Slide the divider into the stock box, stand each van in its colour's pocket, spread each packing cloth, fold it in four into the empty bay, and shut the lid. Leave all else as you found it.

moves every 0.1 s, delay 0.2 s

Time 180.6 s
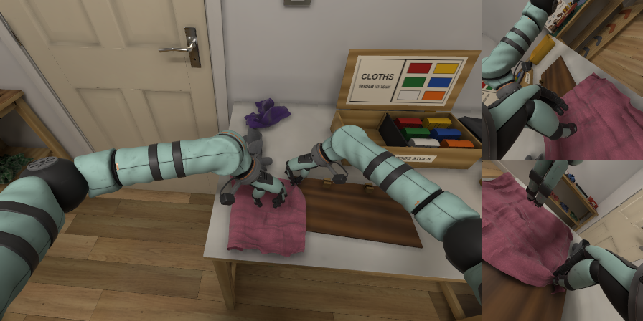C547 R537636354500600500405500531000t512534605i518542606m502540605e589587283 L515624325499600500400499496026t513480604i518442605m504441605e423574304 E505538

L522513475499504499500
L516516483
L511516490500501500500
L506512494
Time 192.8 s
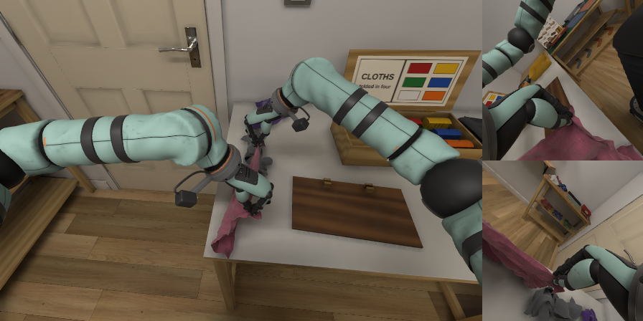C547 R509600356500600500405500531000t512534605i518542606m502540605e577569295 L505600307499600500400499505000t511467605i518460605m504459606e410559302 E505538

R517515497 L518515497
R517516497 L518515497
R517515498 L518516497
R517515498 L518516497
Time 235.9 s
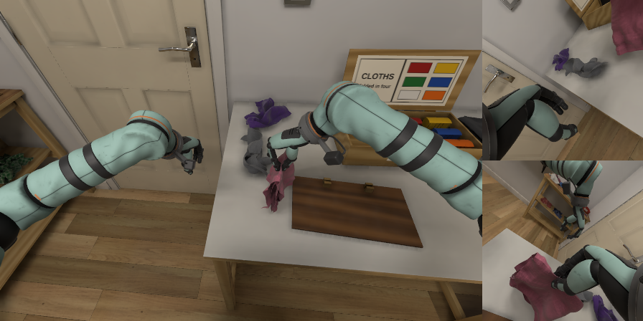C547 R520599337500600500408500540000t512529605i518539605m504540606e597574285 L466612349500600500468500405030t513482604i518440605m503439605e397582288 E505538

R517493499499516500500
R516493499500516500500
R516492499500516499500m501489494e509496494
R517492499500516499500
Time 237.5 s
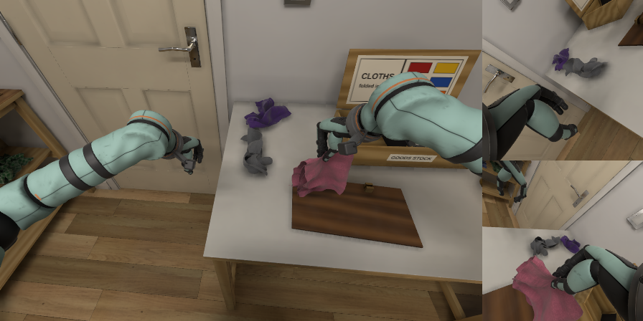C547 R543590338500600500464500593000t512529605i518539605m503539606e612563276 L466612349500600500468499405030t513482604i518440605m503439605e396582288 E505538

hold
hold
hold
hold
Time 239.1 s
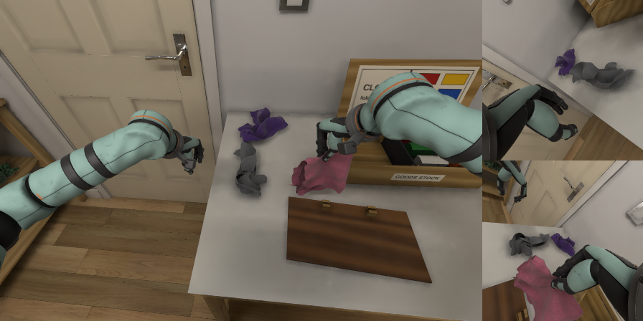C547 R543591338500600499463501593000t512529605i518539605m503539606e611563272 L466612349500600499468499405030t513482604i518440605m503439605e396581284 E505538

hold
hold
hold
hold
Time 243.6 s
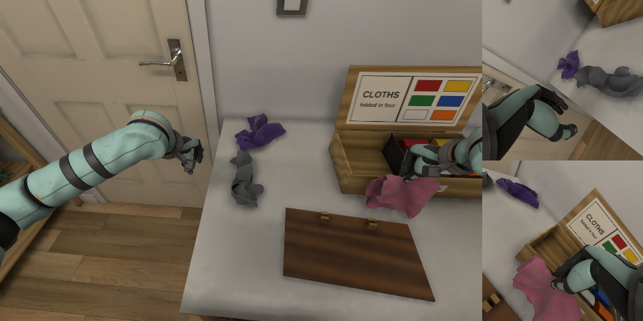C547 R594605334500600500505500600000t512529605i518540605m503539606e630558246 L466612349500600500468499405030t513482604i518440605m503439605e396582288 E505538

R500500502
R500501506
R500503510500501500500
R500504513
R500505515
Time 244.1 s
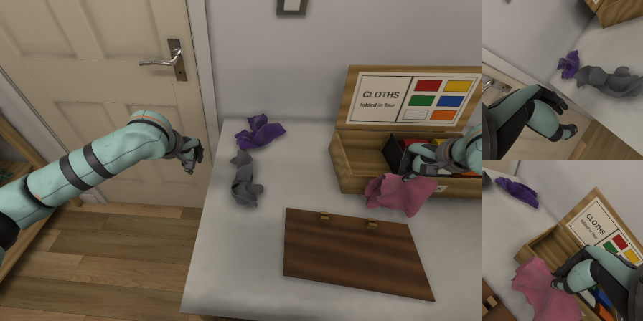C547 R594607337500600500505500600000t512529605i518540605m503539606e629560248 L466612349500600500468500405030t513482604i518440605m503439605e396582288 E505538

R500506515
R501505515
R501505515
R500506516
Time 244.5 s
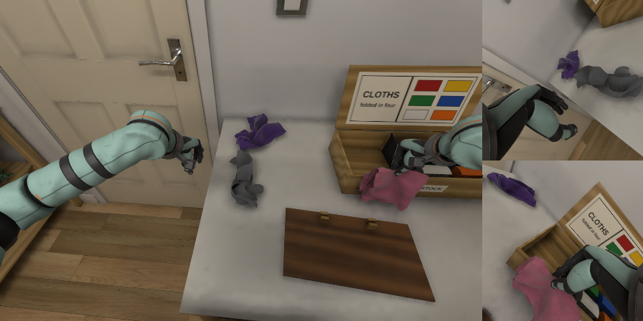C547 R595609343500600500505500600000t512529605i518540605m503539606e627564252 L466612349500600500468499405030t513482604i518440605m503439605e396582288 E505538

R500506516501500500500
R500506516
R500506516
R501507515500500500500
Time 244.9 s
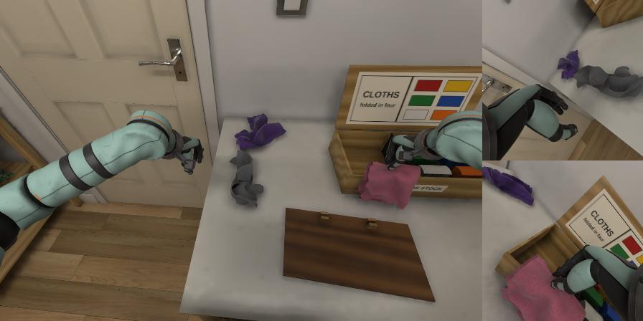C547 R595613351500600500505500600000t512529605i518540605m503539606e623568258 L466612349500600500468499405030t513482604i518440605m503439605e396582288 E505538

R501507514
R500507514
R500508514499500500500
R500509514
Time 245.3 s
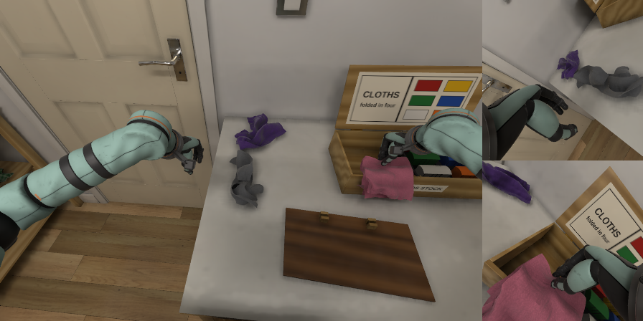C547 R596617359500600499505501600000t512529605i518540605m503539606e618572265 L466612349500600500468499405030t513482604i518440605m503439605e396582288 E505538

R500510514499500500500
R500510514498500500500
R500510513
R500510512498501499500
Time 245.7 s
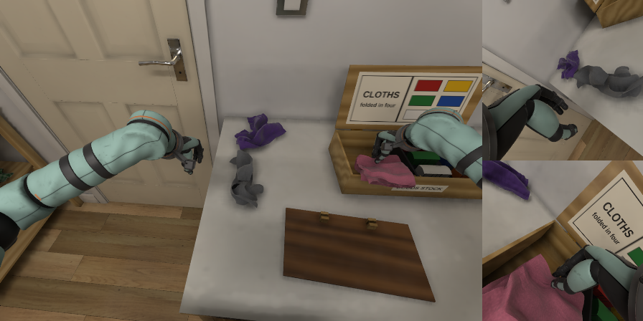C547 R596622365499600497505503600000t512529605i518540605m503539606e614574270 L466612349500600500468499405030t513482604i518440605m503439605e396582288 E505538

R501510512497501499500
R501511512497500500500
R500511512498500500500
R500510511498500500500
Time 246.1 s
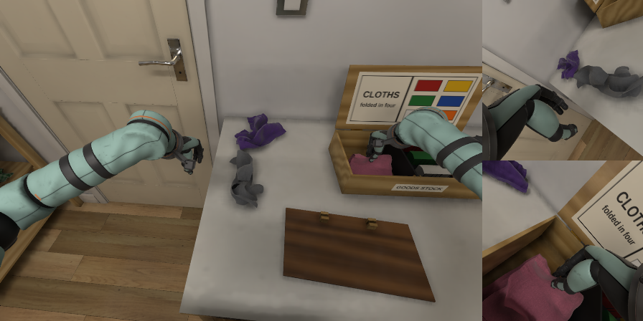C547 R596627371499600492506508600000t512529605i518540605m503539606e606576277 L466612349500600500468500405030t513482604i518440605m503439605e396581288 E505538

R500509510497500500500
R500507508
R500505505499500499500
R500503502
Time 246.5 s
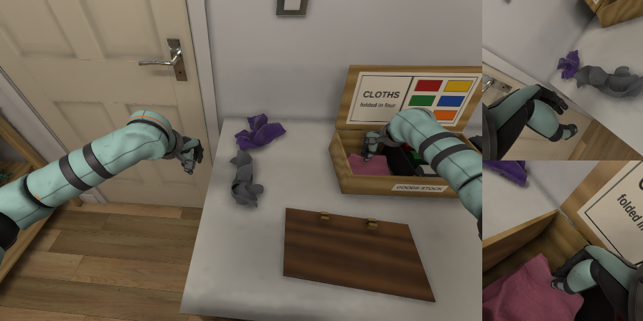C547 R597633376499599487505513599000t512529605i518540605m503539606e594575286 L466612349500600500468499405030t513482604i518440605m503439605e396581287 E505538

R499501500499500500500
hold
hold
hold
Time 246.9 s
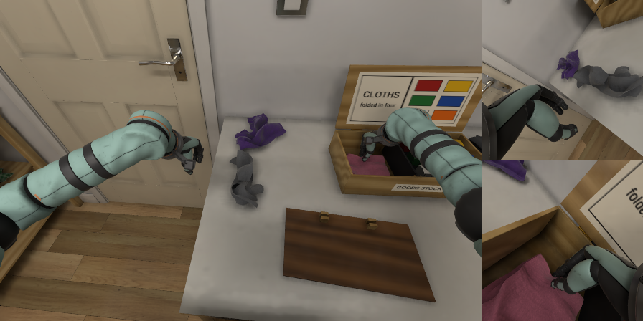C547 R597635378499599486505514599000t512529605i518540605m503539606e589574289 L466612349500600500468500405030t513482604i518440605m503439605e396581287 E505538

hold
hold
R500498497
R500498496
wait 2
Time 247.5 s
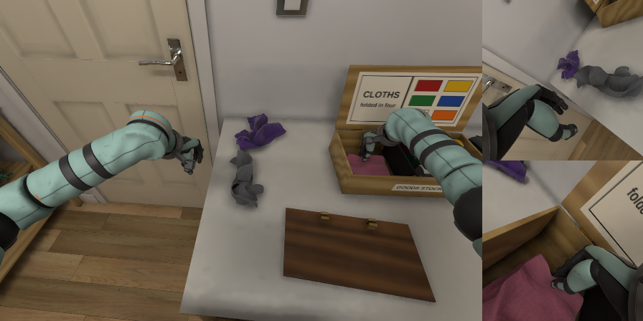C547 R597635378499599486505514599000t512529605i518540605m503539606e589574289 L466612349500600500468499405030t513482604i518440605m503439605e396581287 E505538

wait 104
Rt504529487i496483491
Rt502519492i498492496m501498497
Rt501503498i500510501m500510499
Rt500494500i500515501m500512499
Rt500492500i500515500m500516500
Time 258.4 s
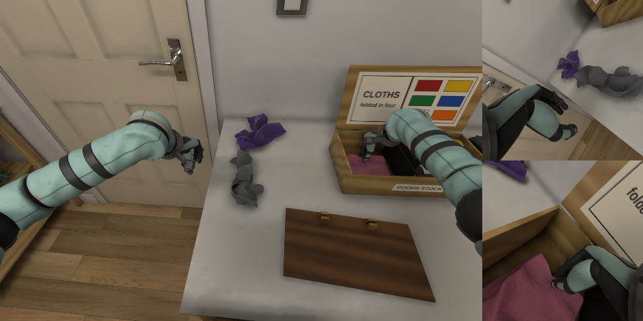C547 R597635378499599486505514599000t512530605i518541605m503540606e590574289 L466612349500600500468500405030t513482604i518440605m503439605e396581287 E505538

Rt500491501
Rt500496500i499504499m500506500
Rm500501500
Ri500499500
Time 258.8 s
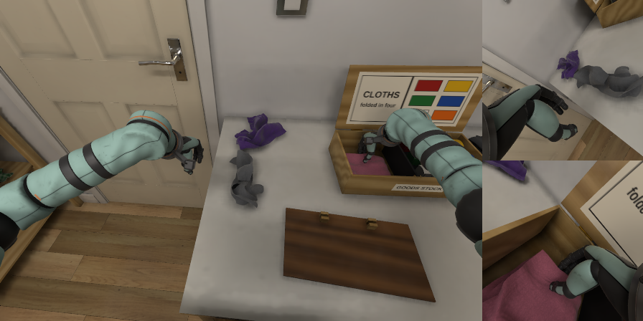C547 R597635377499599486505514599021t512523605i518556605m503557605e590574288 L466612349500600500468499405030t513482604i518440605m503439605e396581287 E505538

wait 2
R499496498
R499495498
R499495497
R500495497
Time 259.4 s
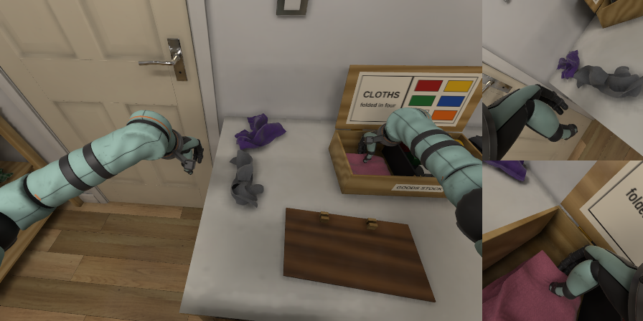C547 R597634378499599486505514599020t513523604i518555605m503556605e590574289 L466612349500600500468499405030t513482604i518440605m503439605e396581287 E505538

hold
hold
hold
R498489497502500500500
R498480496504500499500
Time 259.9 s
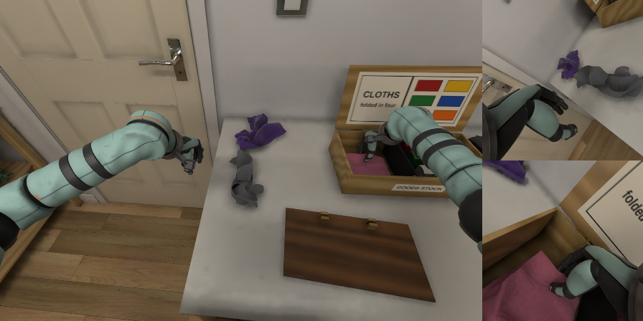C547 R597633378499599486505514599020t513523604i518555605m503556605e590574288 L466612349500600500468500405030t513482604i518440605m503439605e396581287 E505538

R499475494505500499500
R499474492505500500500
R499474490504500500500
R499475489503500500500
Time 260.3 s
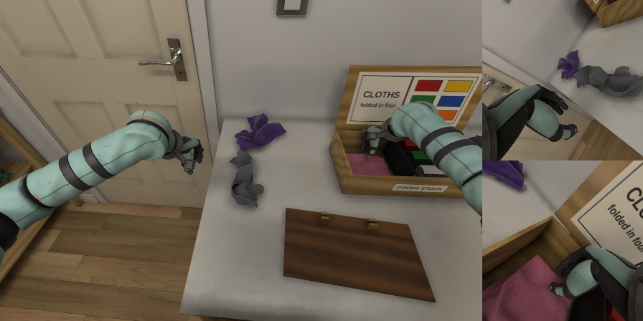C547 R596627377500600491505509599020t513523604i518555605m503556605e598574284 L466612349500600500468499405030t513482604i518440605m503439605e396581287 E505538

R499475488503500500500
R499476487503500500500
R499478488
R499481490502499501500
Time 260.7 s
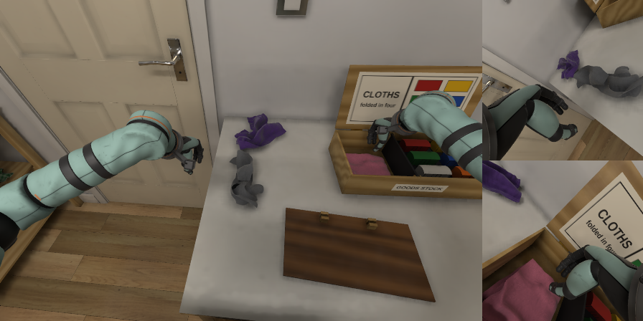C547 R596616373501600497506503600020t513523604i518555605m503556605e607572278 L466612349500600500468499405030t513482604i518440605m503439605e396581287 E505538

R499487493
R499491495501500500500
hold
hold
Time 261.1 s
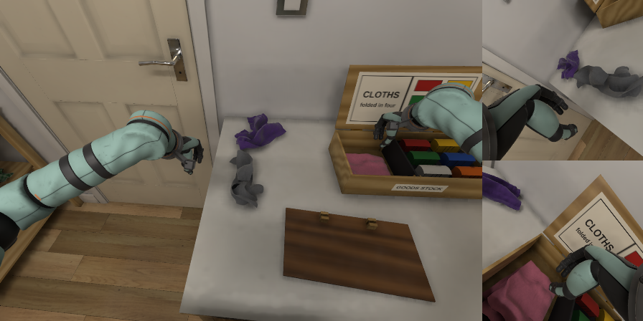C547 R596608369500600500505500600020t513523604i518555605m503556605e612569273 L466612349500600500468500405030t513482604i518440605m503439605e396582288 E505538

hold
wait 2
R500498500
hold
hold
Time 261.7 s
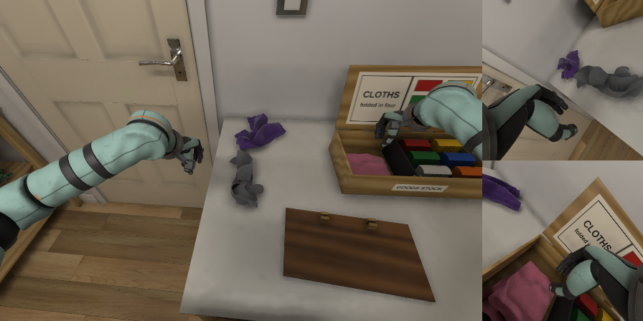C547 R596608369500600500505500600020t513523604i518555605m503556605e613569273 L466612349500600500468499405030t513482604i518440605m503439605e396582288 E505538

hold
R494497494500498500500t500495500i500505500m500505500 L502499502t500499500i500502500m500502500
R488496488500496500500 L504500506500499500500t501494499i500504499
R482494481500494500500m500504500 L507501511500498500500t500499500i500501500
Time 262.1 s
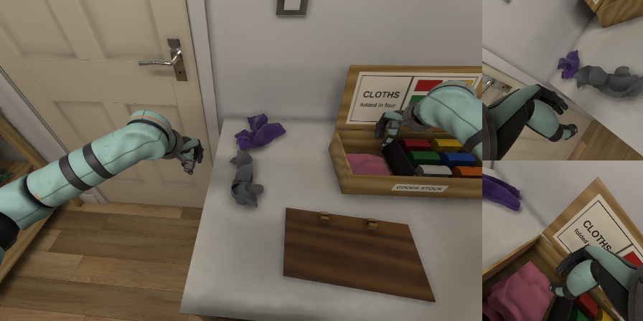C547 R595608368500600500504500600022t512522604i518556605m503557605e613569273 L466612349500600499468499405029t513482604i518440605m503440605e397582288 E505538

R477492475500492500500 L510502514500497500500t500497500i500502500
R472493473499490500500 L511502516501497500500t501488498i500508499m500504499
R467496474499489501500 L512502517501497500500t500501500i500500501m500500501
R464499479499488501500 L512502518501496500500t500492498i500505499m500504499
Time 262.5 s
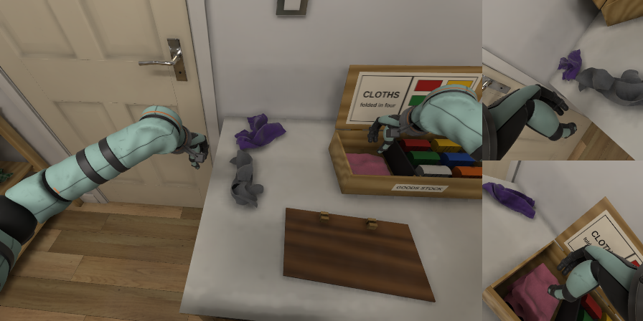C547 R587606360501600501494499600030t512518604i518560605m503561605e616569269 L470613355500600499472499404024t513479604i518442605m503441605e401582291 E505538

R462502483499486500500 L511502518501496500500t499505502i500497501m500500501
R461504485500486500500 L511502518501497500500
R460505487500486501500 L512503518500497500500
R460506487500485501500 L512502517500497499500t500502500
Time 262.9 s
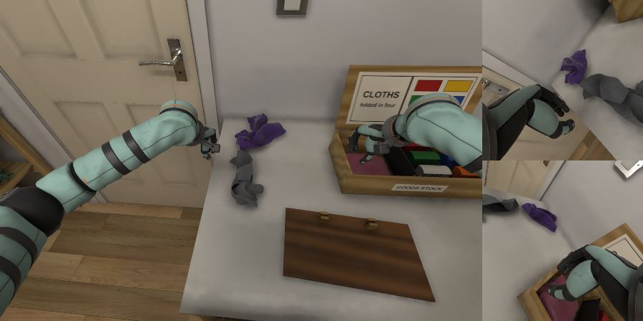C547 R571606352501600500475500597030t512518604i518560605m503561605e617570267 L475615363500600500477500403017t513475604i518445605m503444605e410583295 E505538

R461506488500485500500 L511502517501497499500
R463505488500487500500 L511502516501497500500
R467504489499488500500 L510502514501497500500
R473503491500490500500 L508501511501498500500
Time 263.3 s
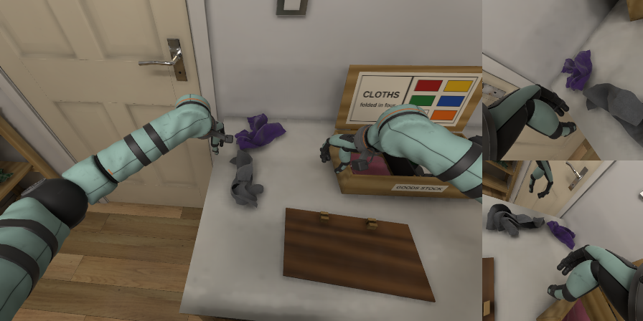C547 R551610346500600500452500588030t512518604i518560605m503561605e612574271 L481617373500600499482499402022t512478604i518444606m503443606e421582300 E505538

R479501493500492501500 L506500509501498500500
R486500495500495501500 L504500505
R491500497500497500500 L502499502
L501498501
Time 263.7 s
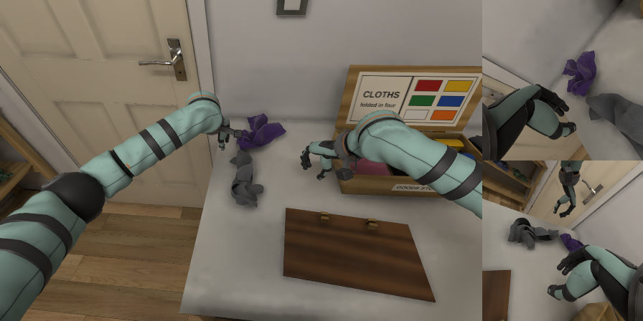C547 R542611343500600500442500581030t512518604i518560605m503561605e609576274 L484618377500600500485500401022t512478604i518444606m503443606e427581302 E505538

hold
hold
hold
R496500500501498501500t500502500i500499500
R492501501503495501500t501510498i500495499m500497499
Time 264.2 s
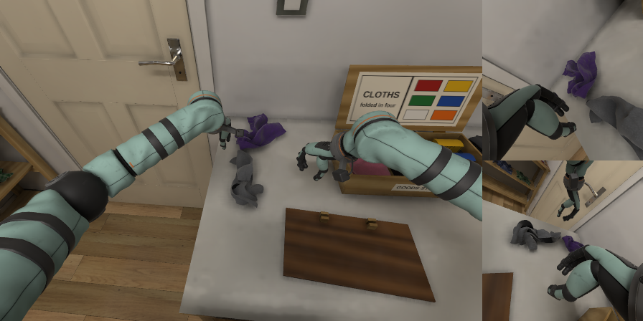C547 R541612343500600500441500580030t512518604i518560605m503561605e609576274 L485618378500600500485500401022t512478604i518444606m503443606e428581302 E505538

R487501502505492502500t500503500i500499500m500499500
R483502504507489503500t501509498i500494499m500497499
R480503505508487503500t500496501i500501501m500499501
R480504505508486503500
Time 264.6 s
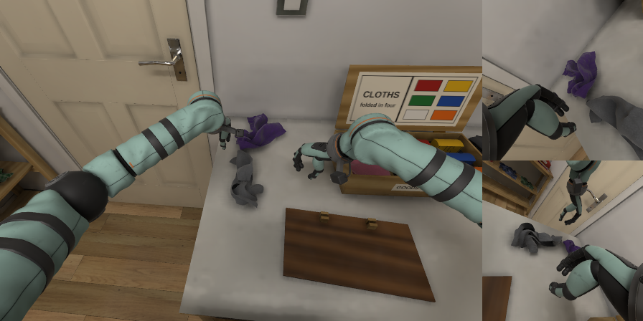C547 R538613344498600504435496576022t513524604i518557605m503559605e607579274 L485618378500600500485500401022t512478604i518444606m503443606e428581302 E505538

R480504505508486504500
R480504505508487504500
R479503505508487504500
R479503505508486504500
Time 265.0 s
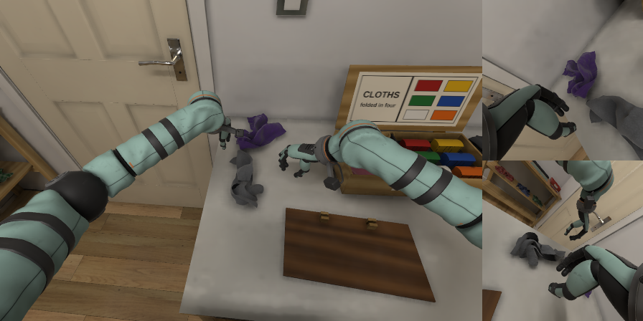C547 R528615347490598516420483557025t513521604i518558606m503558606e601585276 L485618378500600500485500401022t512478604i518444606m503443606e428581302 E505538

R480504505508486503500
R480504505508487503500
R480504505508487504500
R480505505508486504500
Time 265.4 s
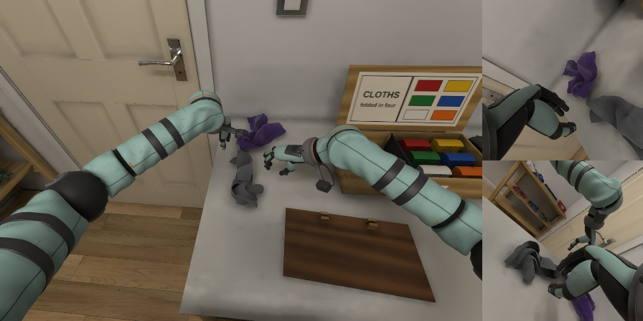C547 R519617350482596523412474539026t513520604i518558606m503558606e596588278 L485618378500600500485500401022t512478604i518444606m503443606e428581302 E505538

R480508506507487503500
R481511507507489503500
R484513507505492502500
R488515506503496501500
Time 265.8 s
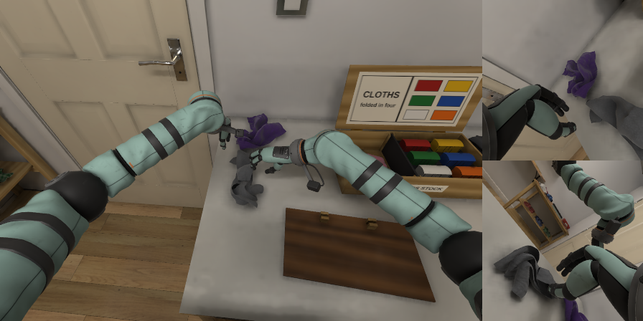C547 R510620353471591528408465517026t513520604i518558606m503558606e587593280 L485618378500600500485500401022t512478604i518444606m503443606e428581302 E505538

R491514505
R494512504
R496510503
R497507501
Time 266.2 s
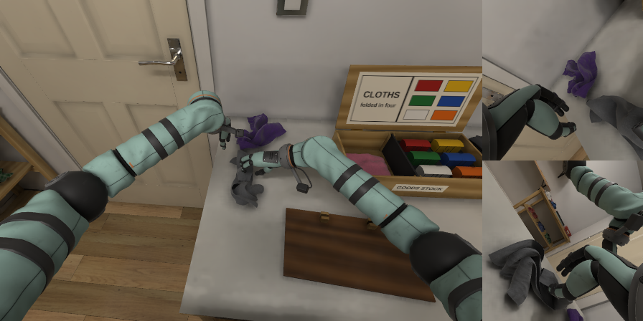C547 R504627356466589530408462508026t513520604i518558606m503558606e579596281 L485618378500600500485500401022t512478604i518444606m503443606e428581302 E505538

R498504500
R499502500
hold
hold
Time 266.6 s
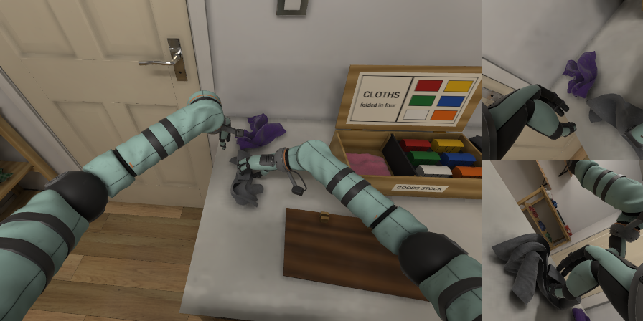C547 R503632358467589531408463508026t513520604i518558606m503558606e575597282 L485618378500600500485500401022t512478604i518444606m503443606e428581302 E505538

R500498499
hold
R499499499
R499500500
R498501500
R498501500
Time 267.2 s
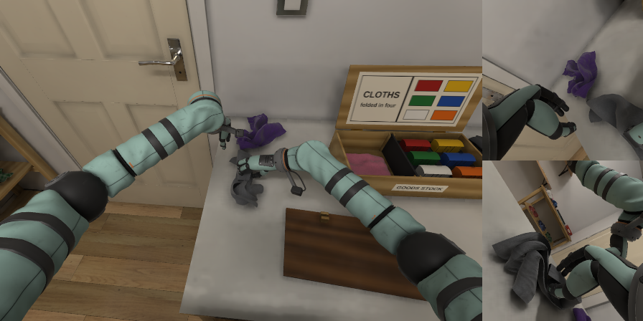C547 R502632358467589531408463508026t513520604i518558606m503558606e574597282 L485618378500600500485500401022t512478604i518444606m503443606e428581302 E505538

R498500499
R499499499
hold
hold
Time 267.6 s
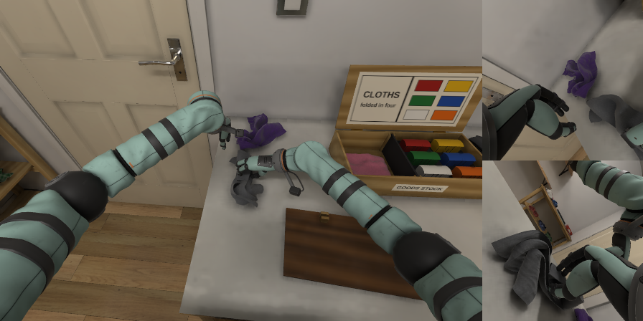C547 R501633358467589531408463508026t513520604i518558606m503558606e573597282 L485618378500600500485500401022t512478604i518444606m503443606e428581302 E505538

Rt500503500i500496500m500496500
Rt500505500i500494500m500494500
Rt500505500i500494500
Rt500505500i500493500m500494500
Rt500504500i500493500m500494500
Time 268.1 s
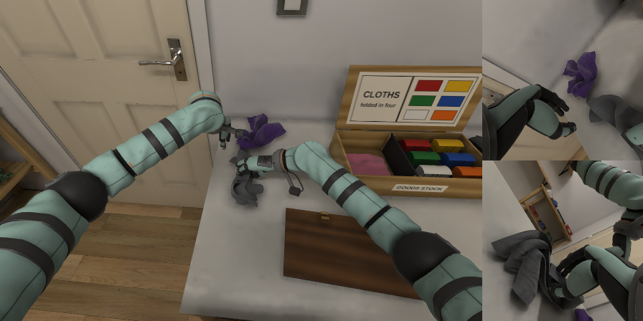C547 R501633358467589531408463508021t513522605i518555606m503555606e573597282 L485618378500600500485500401022t512478604i518444606m503443606e428581302 E505538

Rt500504500i500493500m500494500
Rt500504500i500493499m500494499
Rt500505500i500493499m500494500
Rt500505500i500494499m500494500
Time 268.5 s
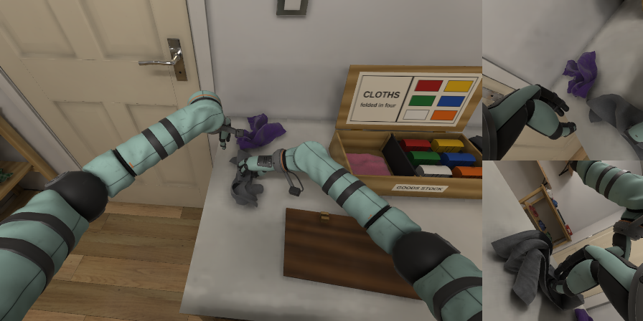C547 R501633358467589531408463508008t513527605i518548606m503548606e573597282 L485618378500600500485500401022t512478604i518444606m503443606e428581302 E505538

Rt500505500i500495499m500495500
Rt500505500m500495500
Rt500507500
Rt500508499
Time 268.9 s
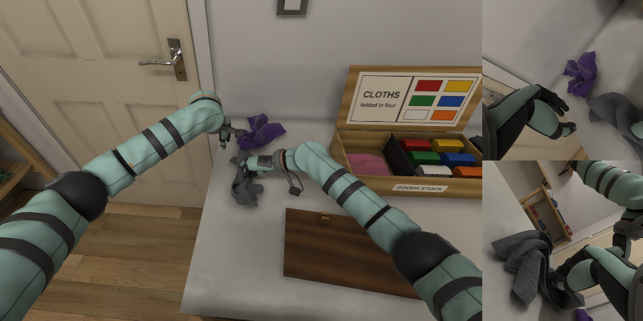C547 R501633358467589531408463508000t513531605i518542606m503542606e573597282 L485618378500600500485500401022t512478604i518444606m503443606e428581302 E505538

Rt500507499i499496499m500498499
Rt501515494i498490496m501494497
Rt502525489i497483492m501491495
Rt504530484i496479489m502489493
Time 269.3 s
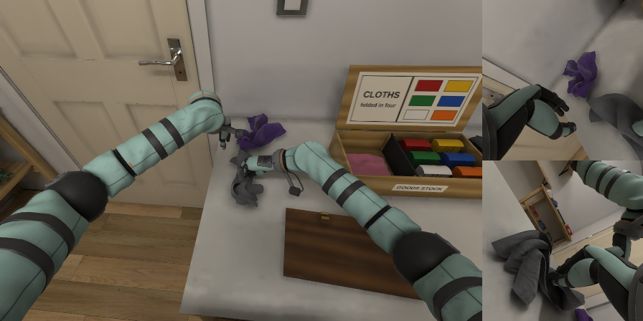C547 R501633358467589531408463508000t513533606i519542606m503540606e573597282 L485618378500600500485500401022t512478604i518444606m503443606e428581302 E505538

hold
hold
hold
Rm501491495
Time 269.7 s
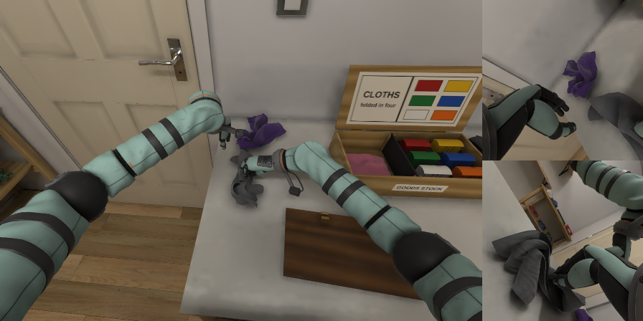C547 R501633358467589531408463508000t513535605i519540605m504538605e573597282 L485618378500600500485500401022t512478604i518444606m503443606e428581302 E505538

hold
hold
hold
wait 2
R502493498
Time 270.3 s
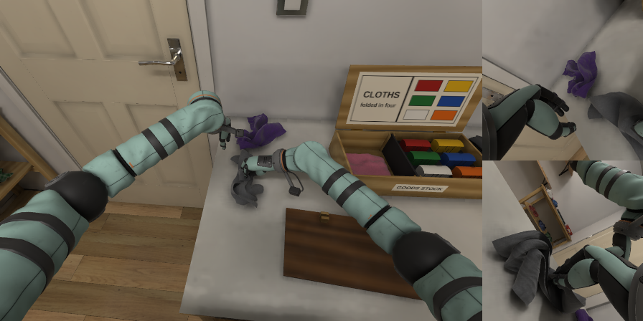C547 R501633358467589531408463508000t513535605i519540605m504537605e573597282 L485618378500600500485500401022t512478604i518444606m503443606e428581302 E505538

R504489498
R505486498
R506485497
R507485496
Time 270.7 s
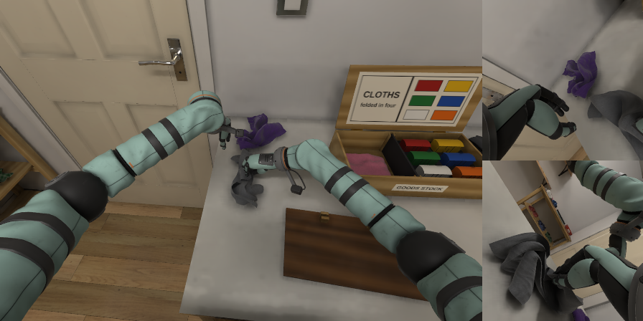C547 R503630358467589531408463508000t513535605i519540605m504537605e576596282 L485618378500600500485500401022t512478604i518444606m503443606e428581302 E505538

R508487496
R509488495
R510488494
R510488494500499500500
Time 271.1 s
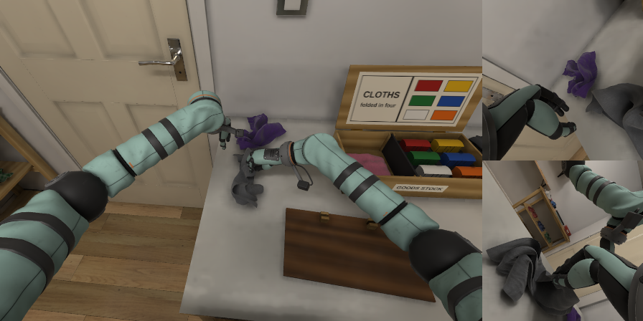C547 R506624357467589531408463508000t513535605i519540605m504537605e580595281 L485618378500600500485500401022t512478604i518444606m503443606e428581302 E505538

R509488495
R508489495
R507491495
R505493496
